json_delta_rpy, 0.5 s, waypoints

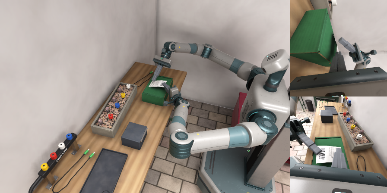R 737 -60 917, 20 74 -65, 96 -27 0, 0. L 653 -41 903, 65 -75 -8, 11 0 99, 0. Base. Camera 383 1037 1769, 27 -70 -66, -94 -35 -1

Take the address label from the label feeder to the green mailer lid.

{"right": {"position": {"x": 0.9, "y": 6.3, "z": -29.5}, "rotation": {"roll": 0.1, "pitch": -0.1, "yaw": -0.1}}, "left": {"position": {"x": -1.1, "y": -0.4, "z": -6.3}, "rotation": {"roll": -0.1, "pitch": -0.5, "yaw": 0.0}, "grip": 0.12}}
